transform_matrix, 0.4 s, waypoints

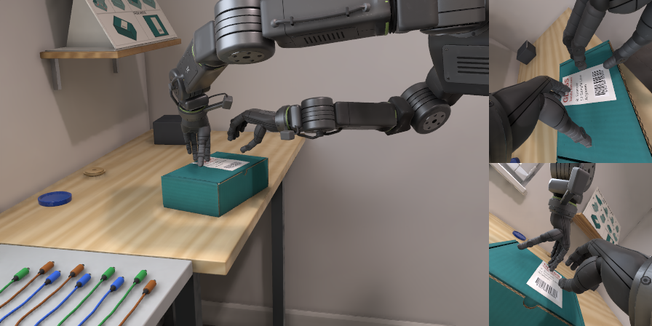R 563 102 910, 63 11 -77, 76 11 64, 25, tips 13 20 104, 18 58 105, 3 58 105, -10 58 102, -23 60 91. L 619 162 874, -9 13 -99, -58 80 16, 81, tips 13 11 103, 18 -88 104, 1 -91 105, -11 -90 102, -24 -87 86. Base. Camera -226 1079 1221, 60 -75 -28, -79 -61 -3
right matrix: -0.155 0.761 0.631 0.563 0.988 0.109 0.111 0.102 0.016 0.640 -0.768 0.910; gripper: 0.025; thumb: 0.013 0.020 0.104; index: 0.018 0.058 0.105; middle: 0.003 0.058 0.105; ring: -0.010 0.058 0.102; little: -0.023 0.060 0.091
left matrix: -0.808 -0.583 -0.091 0.619 -0.590 0.797 0.131 0.162 -0.004 0.159 -0.987 0.874; gripper: 0.081; thumb: 0.013 0.011 0.103; index: 0.018 -0.088 0.104; middle: 0.001 -0.091 0.105; ring: -0.011 -0.090 0.102; little: -0.024 -0.087 0.086
base: 0.000 0.000 0.000

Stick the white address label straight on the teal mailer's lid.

right matrix: -0.155 0.760 0.631 0.565 0.988 0.109 0.111 0.059 0.016 0.640 -0.768 0.928
left matrix: -0.808 -0.581 -0.102 0.590 -0.590 0.795 0.141 0.157 -0.001 0.174 -0.985 0.870; thumb: 0.013 0.010 0.103; index: 0.018 -0.090 0.104; middle: 0.000 -0.094 0.105; little: -0.024 -0.088 0.086
